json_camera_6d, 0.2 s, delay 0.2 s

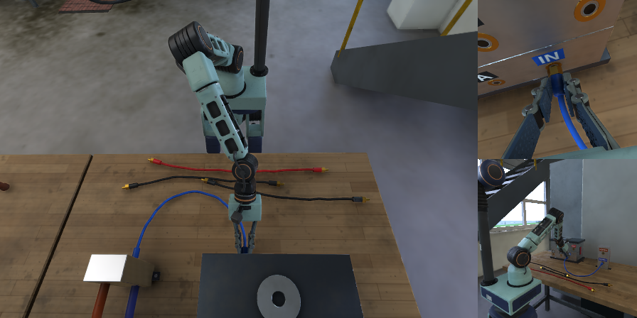R 18 287 748, 0 94 33, -100 -1 4, 19. Base. Camera 865, -3 -53 -85
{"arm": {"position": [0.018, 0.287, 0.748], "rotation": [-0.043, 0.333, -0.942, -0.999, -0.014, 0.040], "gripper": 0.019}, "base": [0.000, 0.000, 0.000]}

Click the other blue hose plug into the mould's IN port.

{"arm": {"position": [0.018, 0.304, 0.733], "rotation": [-0.053, 0.296, -0.954, -0.999, -0.023, 0.048], "gripper": 0.000}, "base": [0.000, 0.000, 0.000]}
